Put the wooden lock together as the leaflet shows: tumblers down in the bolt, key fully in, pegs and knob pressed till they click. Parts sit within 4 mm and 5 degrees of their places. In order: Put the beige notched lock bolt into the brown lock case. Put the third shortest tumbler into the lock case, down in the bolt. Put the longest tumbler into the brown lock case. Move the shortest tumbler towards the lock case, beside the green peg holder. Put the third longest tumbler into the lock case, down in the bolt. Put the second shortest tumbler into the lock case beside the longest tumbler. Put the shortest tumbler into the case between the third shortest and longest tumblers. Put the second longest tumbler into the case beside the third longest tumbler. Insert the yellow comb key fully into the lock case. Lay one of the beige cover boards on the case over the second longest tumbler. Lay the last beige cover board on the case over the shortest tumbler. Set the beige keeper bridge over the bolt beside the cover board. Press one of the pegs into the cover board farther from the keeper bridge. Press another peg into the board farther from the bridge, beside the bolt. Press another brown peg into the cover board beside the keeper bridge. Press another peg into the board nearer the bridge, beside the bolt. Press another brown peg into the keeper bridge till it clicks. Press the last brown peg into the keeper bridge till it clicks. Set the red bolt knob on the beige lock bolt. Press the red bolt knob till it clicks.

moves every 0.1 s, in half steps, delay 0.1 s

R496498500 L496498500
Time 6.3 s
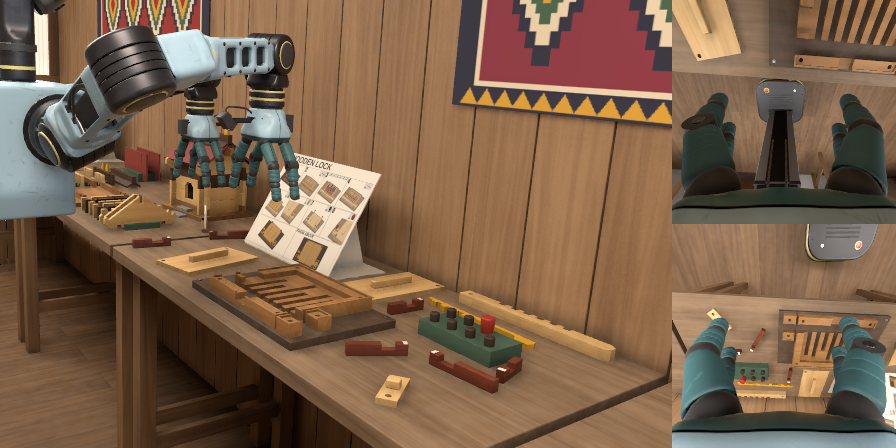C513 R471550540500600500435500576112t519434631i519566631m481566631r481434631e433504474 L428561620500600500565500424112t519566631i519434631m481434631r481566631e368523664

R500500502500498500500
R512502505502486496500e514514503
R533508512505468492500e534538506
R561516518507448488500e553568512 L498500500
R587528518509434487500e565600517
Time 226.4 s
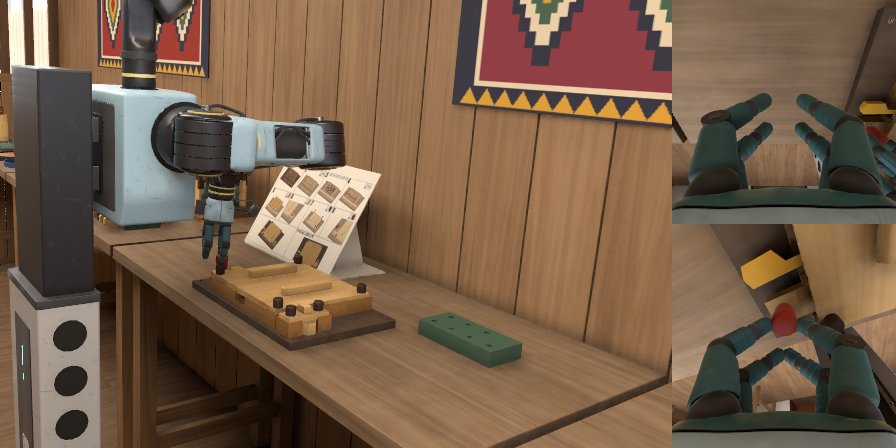C513 R436608630491600499524501403022t519482631i519519631m481505627r481494627e494536578 L430595681500600500559500420025t518520631i519479631m481479631r481521631e354533687

R498520496
R498520498
R500522498t500519493i500471486m500487493r500513493
R502518498t500522490i500468482m500483489r500517489
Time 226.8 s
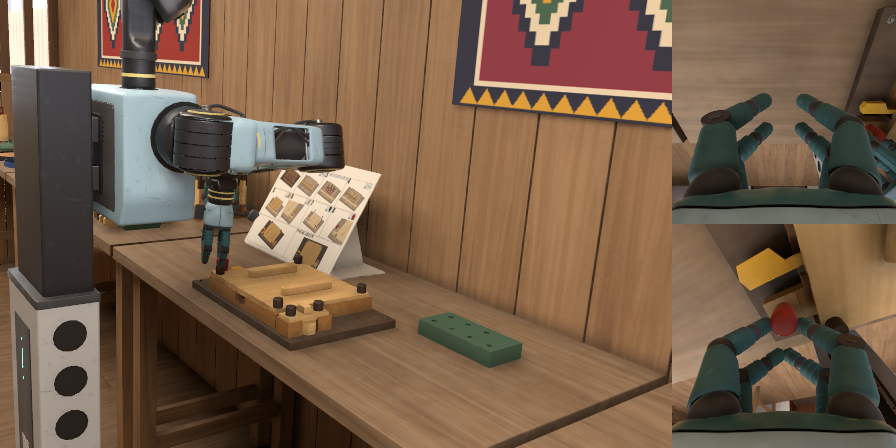C513 R435611630491600499525501403020t518482631i519518630m481505627r481494627e494537578 L430595681500600500559500420025t518520631i519479631m481479631r481521631e354533687

Rt500524488i500465479m500479486r500521486
R504502498t500527486i500461475m500476482r500524483
R504492498t500529485i500459472m500473479r500527480
Rt501530483i500457469m500471477r500528478
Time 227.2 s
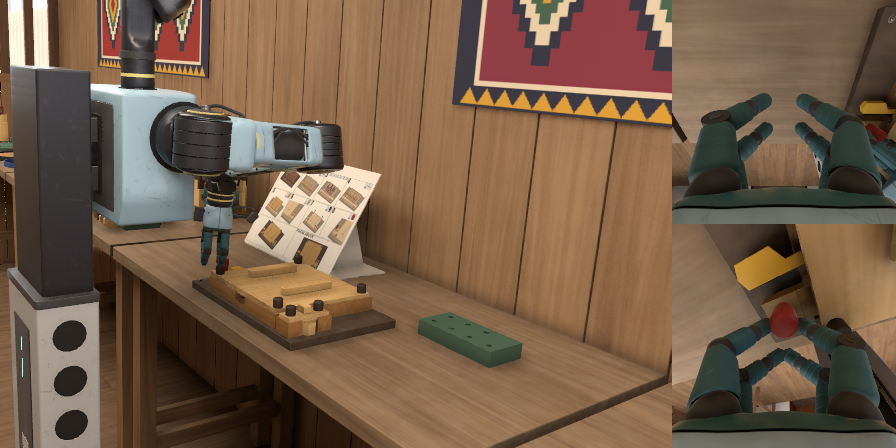C513 R435611630491600499525501403019t518483631i519518630m481505626r481495626e493537579 L430595681500600500559500420025t518520631i519479631m481479631r481521631e355533687

Ri500457470m500472478
R502494498
hold
hold
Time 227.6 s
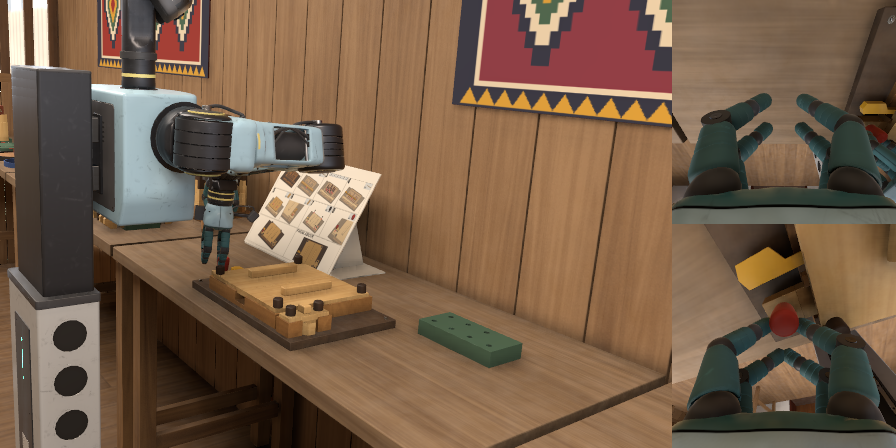C513 R435610630490600499525501403019t519483630i519518630m481505626r481495626e494537578 L430595681500600500559500420025t518520631i519479631m481479631r481521631e355533687

Rt500528486i500459473m500474481r500526482
Rt500530484i500457470m500472478r500528479
R500496498
R500494498
hold
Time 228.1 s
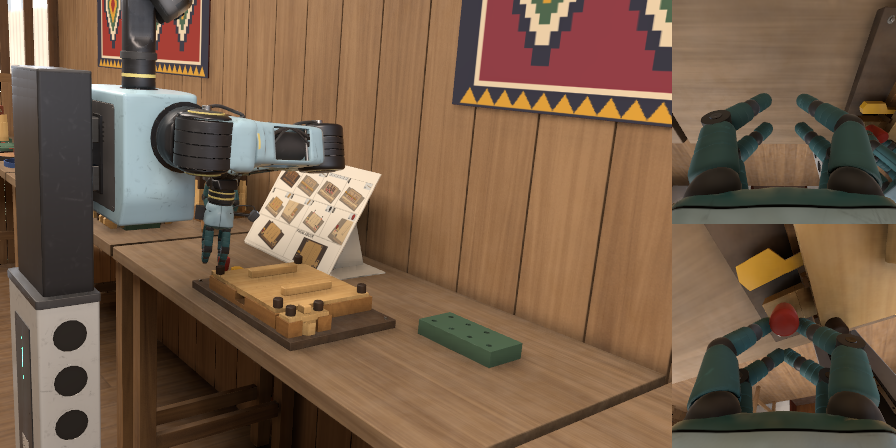C513 R435610630490600499524501403019t519483630i519518630m481505626r481495626e494537578 L430595681500600500559500420025t518520631i519479631m481479631r481521631e355533687

hold
R502496498
hold
hold
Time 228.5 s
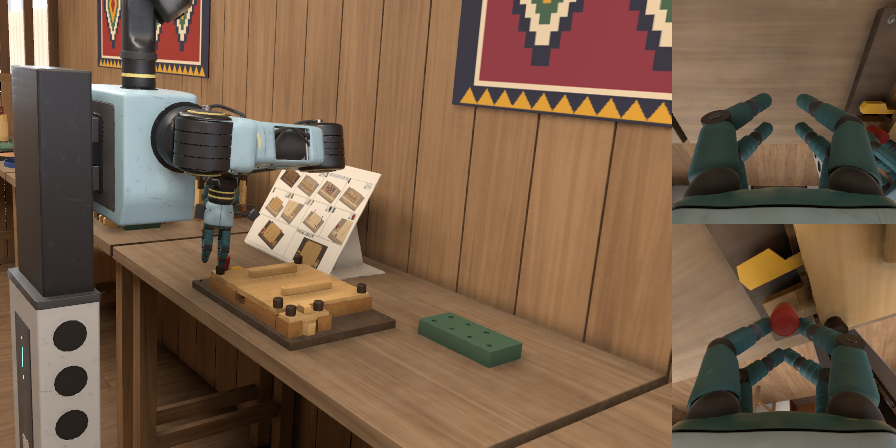C513 R435610630490600499524501403019t519483630i519518630m481505626r481495626e494537578 L430595681500600500559500420025t518520631i519479631m481479631r481521631e355533687

R500498498
hold
Rt500523489i500465480m500478485r500522485
R500500498t500508497i500487495m500492496r500508496
Rt500499500i500501500m500501500r500499500
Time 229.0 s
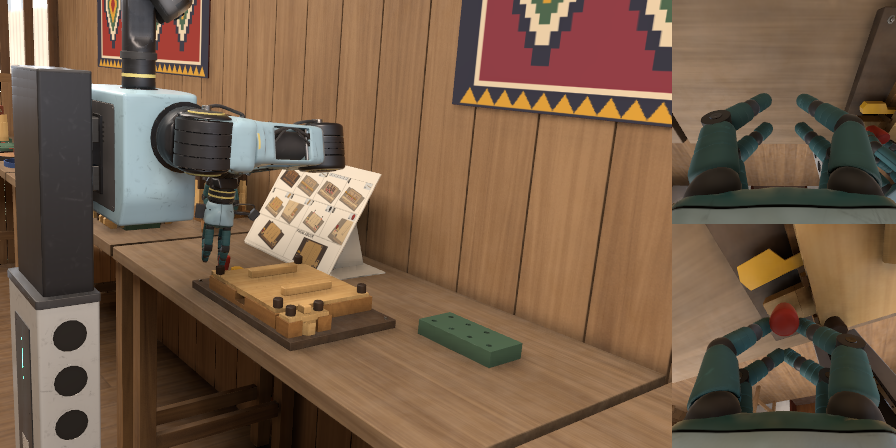C513 R435610630490600499524501403019t519483630i519518630m481505626r481495626e494537578 L430595681500600500559500420025t518520631i519479631m481479631r481521631e355533687

Rt500497500i500503500m500503500r500497500
Rt500495500i500504500m500505500r500495500
Rt500490500i500510500m500515502r500485502
Rm500517503r500484503
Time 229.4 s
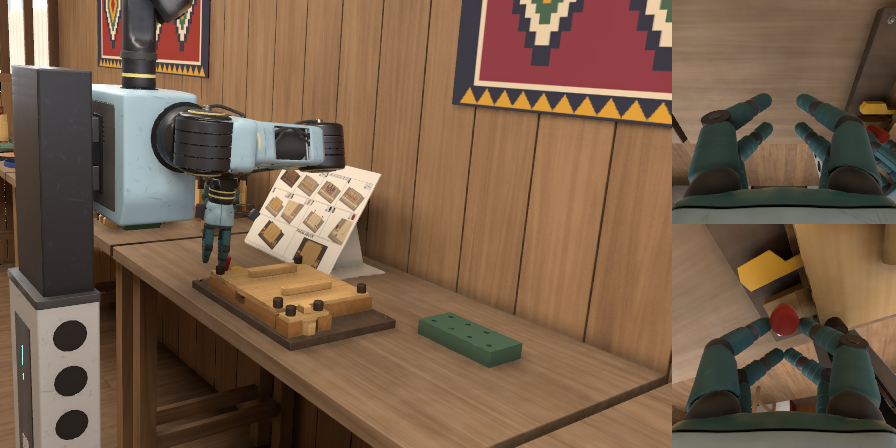C513 R436610630490600499524501403026t519480631i519521630m481508627r481492627e494537578 L430595681500600500559500420025t518520631i519479631m481479631r481521631e354533687

Rt500495501i500505501m500515504r500485504
Ri500500501m500510503
R502494498498500500500t500501500r500495501
R504490496498500502500r500497501
